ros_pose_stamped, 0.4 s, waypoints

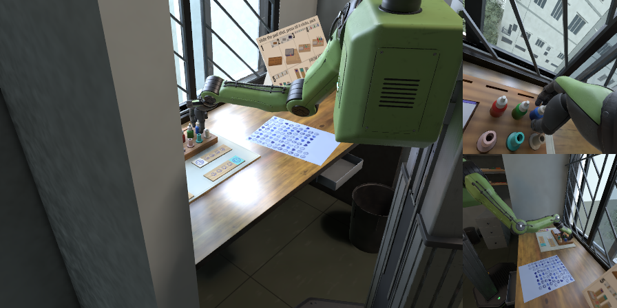R 542 -490 806, 4 -2 -100, 55 -83 4, 30, tips 15 24 124, 24 69 125, 6 69 125, -10 40 65. Base. Camera 215 737 1552, 14 -81 -57, -99 -16 -2
pose: {position: {x: 0.5418, y: -0.4903, z: 0.8059}, orientation: {x: 0.957, y: 0.289, z: 0.018, w: 0.016}}
gripper: {position: 0.0295}
thumb: {thumb_x: 0.0152, thumb_y: 0.0245, thumb_z: 0.1241}
index: {index_x: 0.0239, index_y: 0.0693, index_z: 0.1248}
middle: {middle_x: 0.0062, middle_y: 0.0687, middle_z: 0.1249}
ring: {ring_x: -0.0098, ring_y: 0.0399, ring_z: 0.0653}
base: {forward: 0.0000, left: 0.0000, turn_left: 0.000}

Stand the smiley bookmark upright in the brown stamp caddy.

pose: {position: {x: 0.5415, y: -0.4906, z: 0.8377}, orientation: {x: 0.965, y: 0.262, z: 0.018, w: 0.016}}
gripper: {position: 0.0291}
thumb: {thumb_x: 0.0151, thumb_y: 0.0251, thumb_z: 0.1241}
index: {index_x: 0.0239, index_y: 0.0694, index_z: 0.1248}
middle: {middle_x: 0.0067, middle_y: 0.0687, middle_z: 0.1249}
ring: {ring_x: -0.0098, ring_y: 0.0400, ring_z: 0.0659}
